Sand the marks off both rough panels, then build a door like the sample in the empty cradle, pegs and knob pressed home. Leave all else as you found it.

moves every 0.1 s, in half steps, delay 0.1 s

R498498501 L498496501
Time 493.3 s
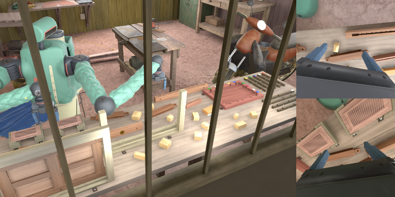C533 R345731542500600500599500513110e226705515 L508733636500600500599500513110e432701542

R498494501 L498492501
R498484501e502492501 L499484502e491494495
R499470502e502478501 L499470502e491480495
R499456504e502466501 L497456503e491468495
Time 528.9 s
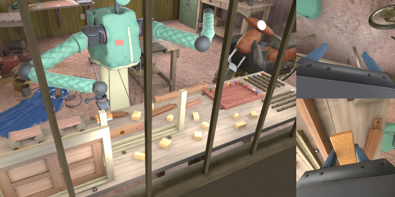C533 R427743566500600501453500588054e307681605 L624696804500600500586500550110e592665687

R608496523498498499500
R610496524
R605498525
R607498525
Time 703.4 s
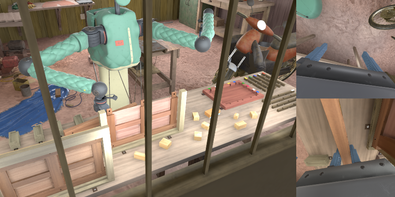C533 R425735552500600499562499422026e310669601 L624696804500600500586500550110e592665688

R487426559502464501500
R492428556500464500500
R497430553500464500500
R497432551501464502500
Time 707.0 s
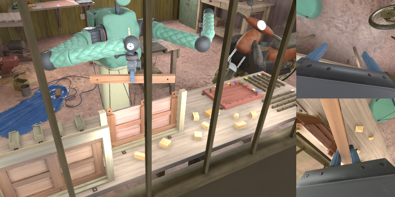C533 R473676562499600501495499600026e351650584 L625697804500600500586500550110e592665688

R538510442498466499500
R536512440499466498500
R533518443501468498500e553508491
R527522450500474500500
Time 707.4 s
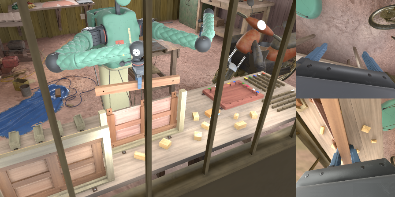C533 R482679550500600500468500595026e361652581 L625697804500600500586500550110e592665688

R521524458498482499500
R512526472498492499500
R505520485
R500512492
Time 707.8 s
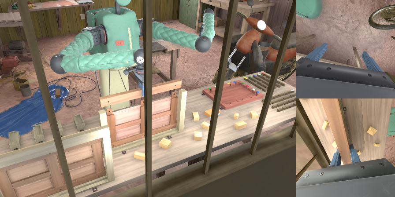C533 R486686542499600500457500590026e367654580 L625697804500600500586500550110e592665688

R499504498
hold
hold
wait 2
R498496501500498500500
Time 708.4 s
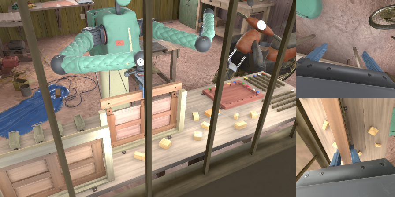C533 R487687541499600500458500591026e368655580 L625697804500600500586500550110e592665688

R496496501
hold
hold
R496494501
hold
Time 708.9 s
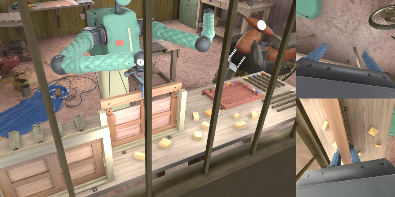C533 R486688541499600500457500590026e368655580 L625697804500600500586500550110e592665688

R498496501
R498500499
R499502498
R499504498
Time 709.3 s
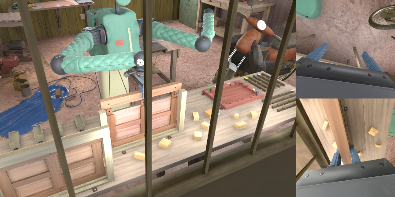C533 R486688540499600500457500590026e368655580 L625697804500600500586500550110e592665688

R498506499
R498506499
R498504501
R498506501
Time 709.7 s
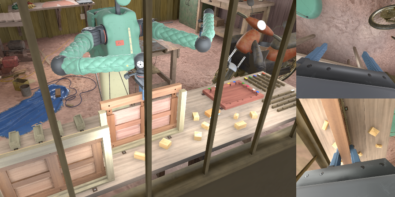C533 R486690540499600500457500590026e368656580 L625697804500600500586500550110e592665688

R496506501
R496510501
R498516501500500500500
R498520501
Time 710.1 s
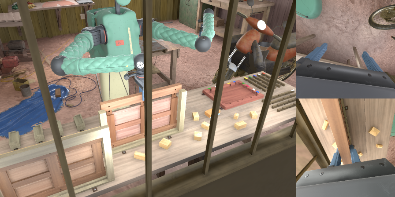C533 R486691540500600500457500590026e367657580 L625697804500600500586500550110e592665688

R496524501
R496518499
R496512501e511506499
R497510503e511504499
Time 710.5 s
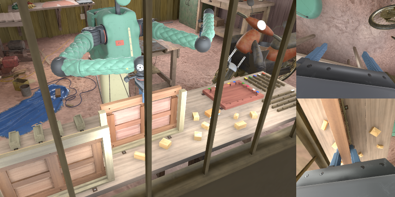C533 R486695540500600500457500590026e367659580 L625697804500600500586500550110e592665688

R497506503
R498508501
R498512501
R498518501
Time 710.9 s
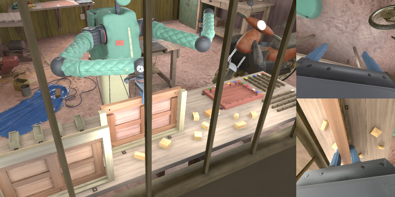C533 R486696540500600499457500590026e367659580 L625697804500600500586500550110e592665688

R498518501
R498520501
R496518501
R496512501
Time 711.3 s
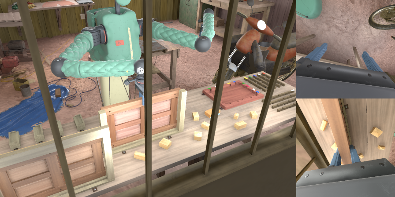C533 R486699540500600500457500590026e367660580 L625697804500600500586500550110e592665688

R496518501
R498522501
R498528501
R498532499
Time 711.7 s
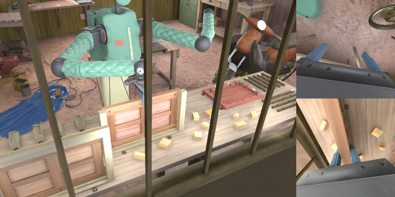C533 R486699540500600499457501590026e367661580 L625697804500600500586500550110e592665687

R498498499
hold
hold
hold
